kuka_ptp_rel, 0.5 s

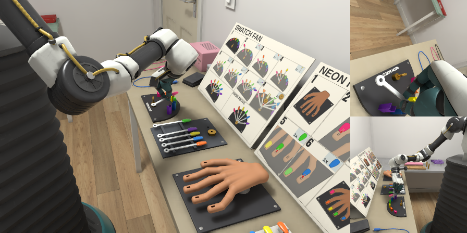R joints 1 39 97 75 -71 -84, 420 -329 854, 31 0 -95, 19 98 6, 0, tips 15 38 125, 16 55 125, 7 45 65, -10 42 58, -22 41 52. Torso joints 430. Base. Camera -253 -819 1299, 70 47 -54, 56 -83 0

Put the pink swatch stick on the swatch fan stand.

PTP_REL {A1 16.88, A2 -13.77, A3 -14.52, A4 -8.58, A5 -19.97, A6 -16.92}
